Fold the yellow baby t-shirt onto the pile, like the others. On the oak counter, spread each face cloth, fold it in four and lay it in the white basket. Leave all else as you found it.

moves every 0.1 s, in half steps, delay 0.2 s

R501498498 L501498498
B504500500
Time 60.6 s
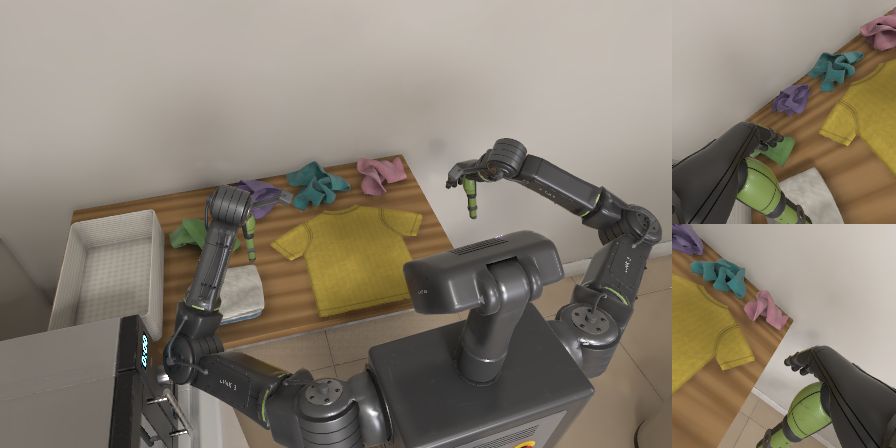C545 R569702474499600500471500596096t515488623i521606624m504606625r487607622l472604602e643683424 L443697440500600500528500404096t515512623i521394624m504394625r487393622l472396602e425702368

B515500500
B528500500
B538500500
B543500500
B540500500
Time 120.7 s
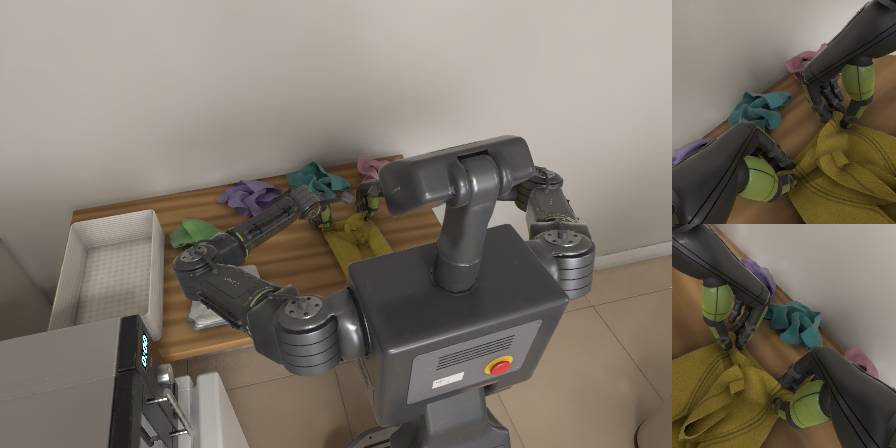C545 R510735496484598492435496576004t515536624i521554626m504557626r487550622l472555609e606684457 L486736488518598504500504400002t516464625i522448626m504445626r488446622l472446609e427683402

Rt500506498i499496498m500496498
Rt501514495i498491497m500492498
Rt502521491i498487495m500489497
Rt502523491
hold
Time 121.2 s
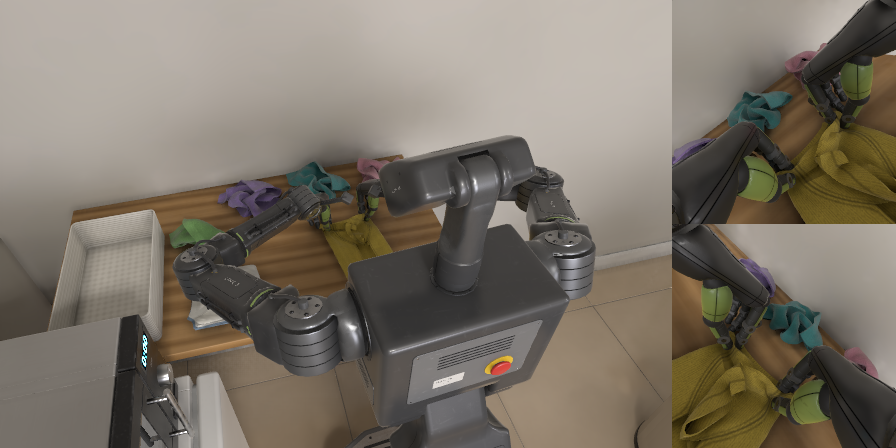C545 R510735496483598492435496576001t515538625i521551626m504556626r487547622l472549609e606684457 L486736488518598504500504400000t515462624i519448626m504446625r487453622l472451609e427683402

hold
R506496496 L497492495e497488501
R504482493i498486494 L498476493
R502470494 L501468492
R502464494 L503464490
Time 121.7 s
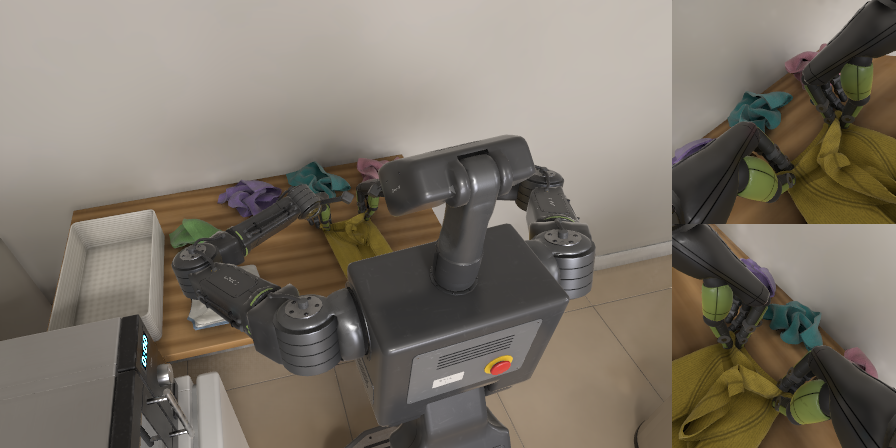C545 R510734496484598491435496576000t515539625i521552626m504552626r487547622l472549609e607683457 L486735487517598504500504400000t514462624i519448626m505447625r487453622l472451609e427682402

R503462490502500501500 L504462489502500501500
R504464489504500501500 L506464487504500501500
R506466487504500501500 L506466487506500502500
R506468483506500502500 L505468485506500502500m500504498
R506468481506500502500 L506470481506500502500
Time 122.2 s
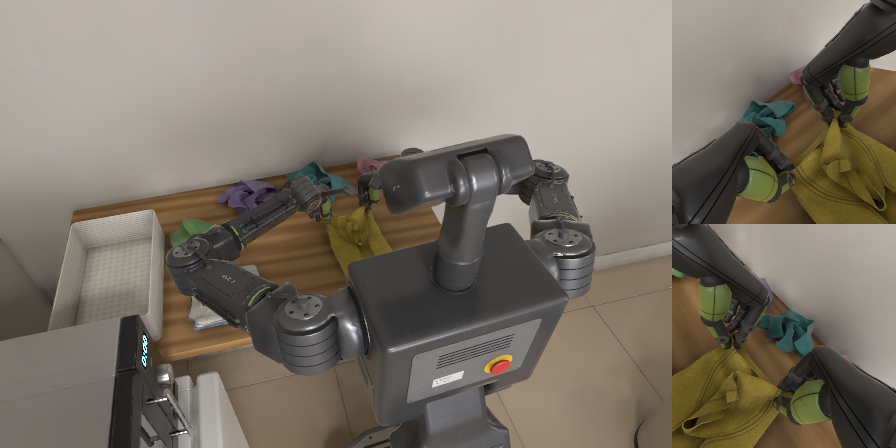C545 R510726494484598493435495576000t514539624i518553626m504552626r487547622l472549609e608680457 L487727485517598505500505400000t514462624i519448626m505448624r488453622l472451609e425678402

R509470480506500502500 L507470479506500502500
R509472478506500502500 L507470477506500502500
R509472478506500502500 L507472477505500504500
R508472475506500502500 L510474476505500504500
R508474475506500502500 L511476474506500502500
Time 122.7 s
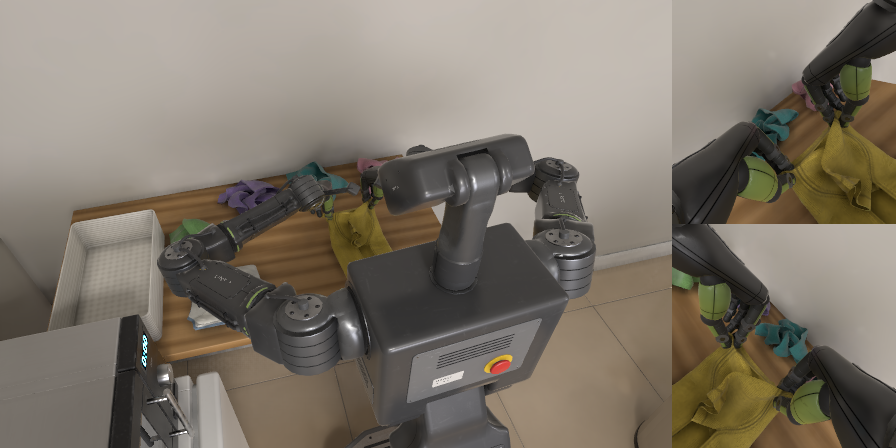C545 R513717489482598498436489576000t514539624i518553626m504552626r487547622l472549609e613678456 L488718480515598511500511401000t514462624i519448626m504448624r488453622l472451609e422676399

R509476473506500502500 L511476474506500502500e493486496
R509478473506500502500 L509480473506500502500
R508488482504500501500 L506486481504500501500
L502494492
R501498498
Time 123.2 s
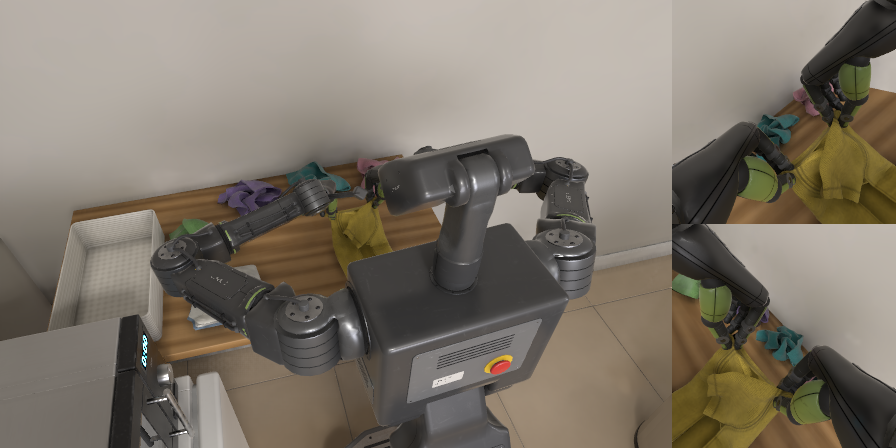C545 R515711483480598504436484575000t514539624i518553626m504552626r487547622l472549609e617676455 L491712474513598517500517401000t514462624i519448626m504449624r488453622l472451609e420673398

hold
hold
hold
hold
R501498498
hold
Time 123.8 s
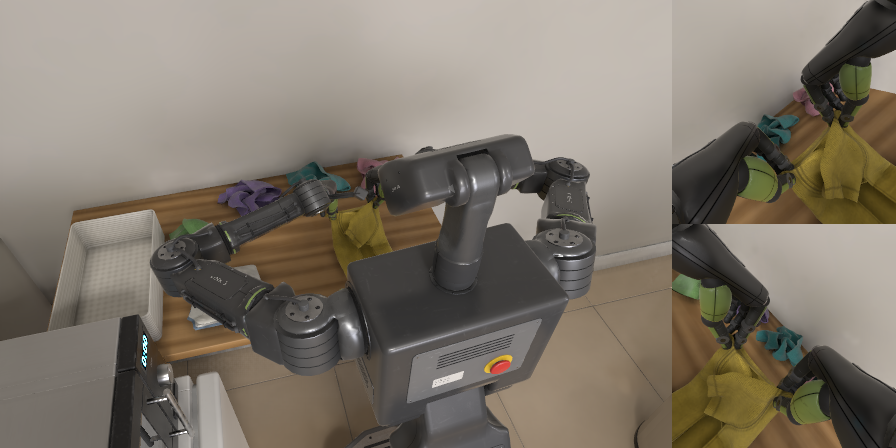C545 R515711483480598504436484575000t514539624i518553626m504552626r487547622l472549609e617676455 L491712474513598517500517401000t514462624i519448626m504449624r488453622l472451609e420673398

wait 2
R497498501 L497498501 B499499500
R495498503 L495498503 B497498500
R492498504 L492498504 B495497500
R492496506 L490496505 B493496500
R489496509e485492508 L489496509 B492495500
R486498512 L486496512 B491495500
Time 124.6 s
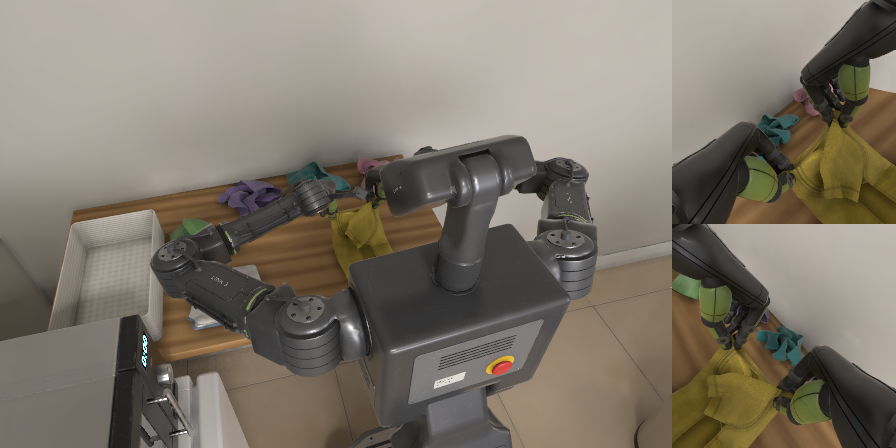C545 R514712483480598504436484575000t514539624i518553626m504552626r487547622l472549609e617676455 L490712474513598517500517401000t514462624i519448626m504449624r488453622l472451609e421673396

R484500516 L482498515 B490494500
R482498517 L480498517 B489494500
R482496517 L480498517 B488493500
R480496517 L480498517 B487492500
R480498517 L480498517 B487492500
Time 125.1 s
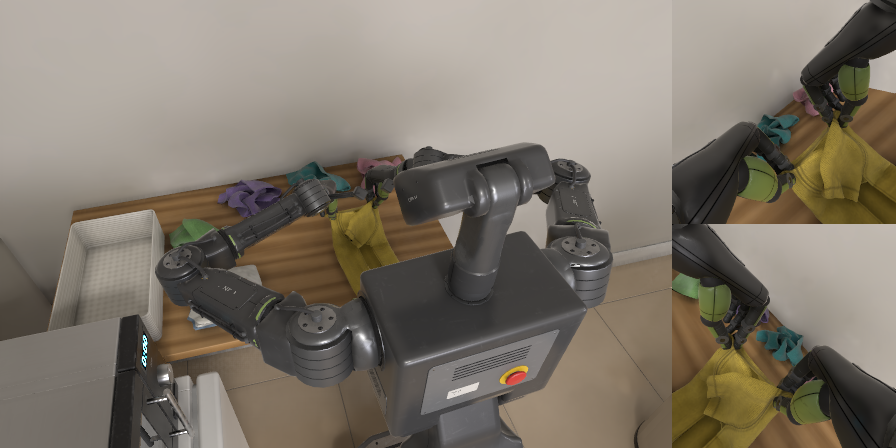C545 R514711483480598504436484575000t514539624i518553626m504552626r487547622l472549609e617675453 L490712474513598517500517401000t514462624i519448626m504449624r488453622l472451609e425673392

R481498519 L479498519 B487492500
R477498520 L477498520 B486492499
R477498520 L477498518 B486492500
R480498517 L478498516 B487492500
R480496517 L478498516 B487492500
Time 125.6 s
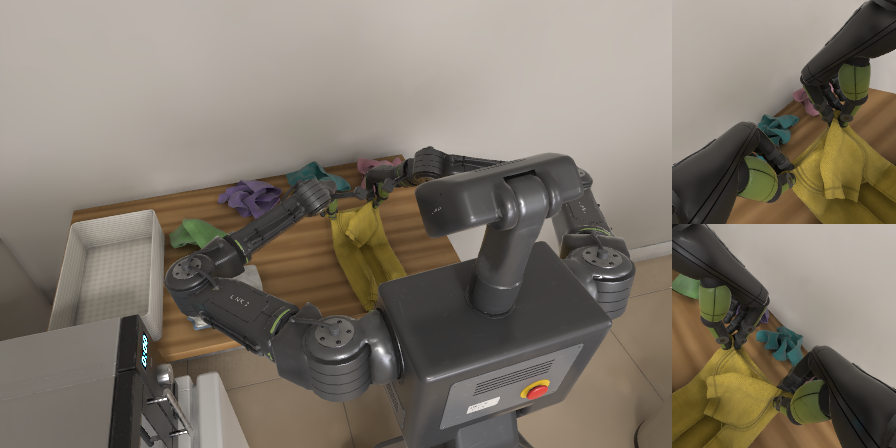C545 R515711483480598504436484575000t514539624i518553626m504552626r487547622l472549609e616675449 L491712474513598517500517401000t514462624i519448626m504449624r488453622l472451609e431672386

R482498517 L479498519 B488493500
R482498515 L482496515 B489494500
R484498516 L483498513 B490494500
R486498512 L486498512e503492505 B491494500
R489496509 L489498509 B492495500
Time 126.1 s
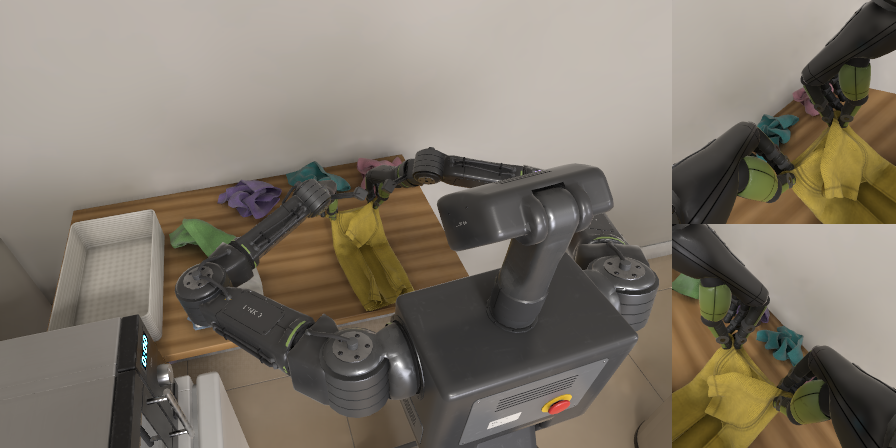C545 R515711483480598504436484575000t514539624i518553626m504552626r487547622l472549609e615675444 L491712474513598517500517401000t514462624i519448626m504449624r488453622l472451609e437672380

R491498508 L491496508 B493496500
R494498506 L492498506 B495497500
R497498503 L495496503 B496498500
R497498501 L497498501
hold
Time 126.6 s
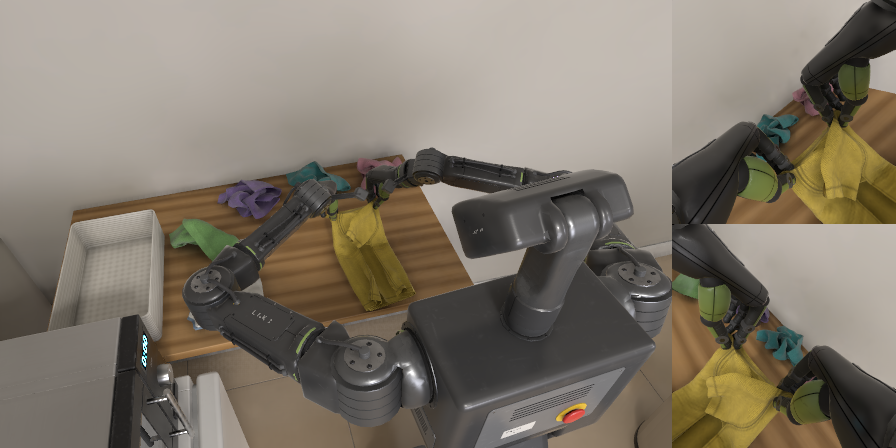C545 R515711483480598504436484575000t514539624i518553626m504552626r487547622l472549609e615675441 L491712474513598517500517401000t514462624i519448626m504449624r488453622l472451609e441671378

hold
hold
hold
hold
hold
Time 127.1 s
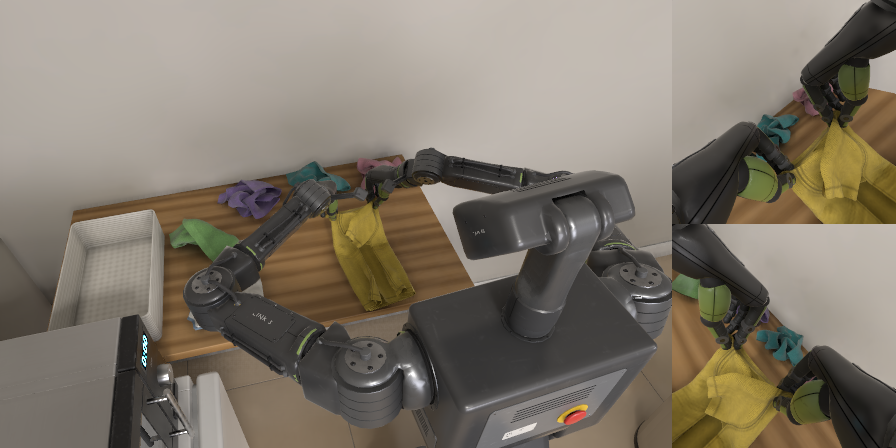C545 R515711483480598504436484575000t514539624i518553626m504552626r487547622l472549609e615675441 L491712474513598517500517401000t514462624i519448626m504449624r488453622l472451609e441671377

hold
hold
R507490483504500501500 L507490483504500501500
R512484468506500502500 L513484466506500502500
R515482461508500502500 L515484461507500504500
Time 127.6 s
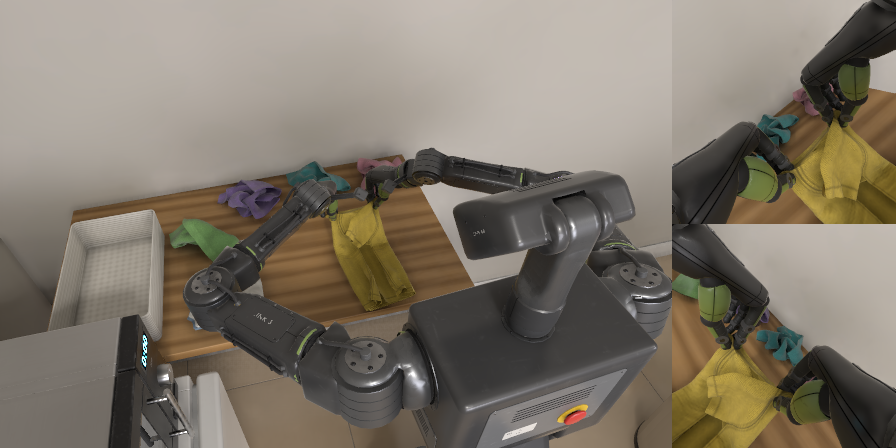C545 R515711482480598504436484575000t514539624i518553626m504552626r487547622l472549609e615675441 L491712473513598517500517402000t514462624i519448626m504449624r488453622l472451609e441671377

R515486461508500502500 L515486461507500504500
R514490463508500502500 L514490463506500502500
R514492463508500502500 L512492464506500502500
R514496463508500502500 L514494463508500502500
R514498463506500502500 L514496463507500504500
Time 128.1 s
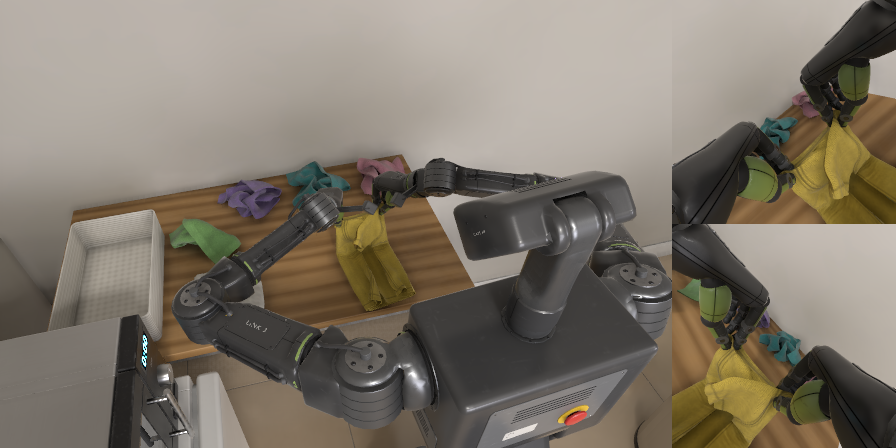C545 R518708472477597511437476574000t514539624i518553626m504552626r487547622l472549609e621676440 L494709463510597523500524403000t514462624i519448626m504449624r488453622l472451609e437671371

R514500463505500504500 L514500463505500504500
R516502463505500504500e516506495 L514504463506500502500
R516506463506498502500 L515506461506500502500
R515506465506498502500 L514508464506500502500e494504486
R509504478504500501500 L509504478
